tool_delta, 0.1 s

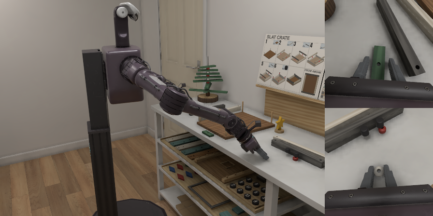R 448 651 1259, 71 71 -4, -5 0 -100, 22. L 168 641 1995, 70 71 4, 6 0 -100, 44. Base. Camera 668, -1 30 95, 100 4 0

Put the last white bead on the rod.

R500500500500500500478 L495499505500500500500 B500500500
